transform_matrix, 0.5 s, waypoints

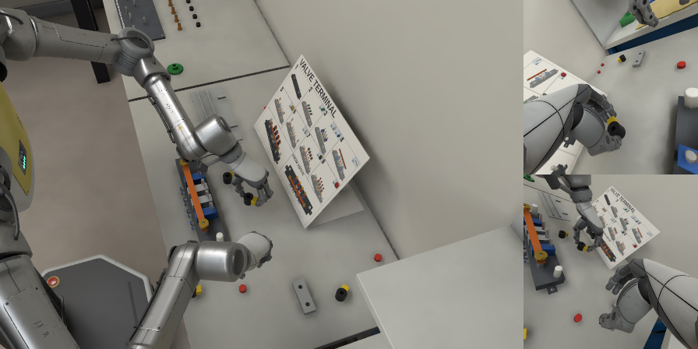R 544 -295 155, 0 0 -100, 83 55 0, 47, tips 13 20 134, 26 83 136, 7 82 135, -11 44 71. L 624 -62 74, 0 -1 -100, -74 67 -1, 35, tips 14 -26 134, 26 -77 135, 7 -76 135, -11 -46 60. Base. Camera 380 -796 1221, 21 56 -80, 95 -32 2
right matrix: -0.551 0.835 -0.001 0.544 0.835 0.551 0.004 -0.295 0.004 0.002 -1.000 0.155; gripper: 0.047; thumb: 0.013 0.020 0.134; index: 0.026 0.083 0.136; middle: 0.007 0.082 0.135; ring: -0.011 0.044 0.071
left matrix: -0.671 -0.742 0.003 0.624 -0.742 0.671 -0.007 -0.062 0.004 -0.007 -1.000 0.074; gripper: 0.035; thumb: 0.014 -0.026 0.134; index: 0.026 -0.077 0.135; middle: 0.007 -0.076 0.135; ring: -0.011 -0.046 0.060
base: 0.000 0.000 0.000

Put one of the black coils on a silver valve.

right matrix: 0.050 0.999 -0.002 0.429 0.999 -0.050 0.000 -0.261 0.000 -0.002 -1.000 0.087; gripper: 0.048; thumb: 0.013 0.019 0.134; index: 0.026 0.083 0.135; middle: 0.007 0.083 0.135
left matrix: -0.107 -0.994 0.005 0.528 -0.994 0.107 -0.023 0.013 0.022 -0.007 -1.000 0.138; gripper: 0.021; thumb: 0.015 -0.038 0.132; index: 0.025 -0.071 0.134; middle: 0.007 -0.070 0.133
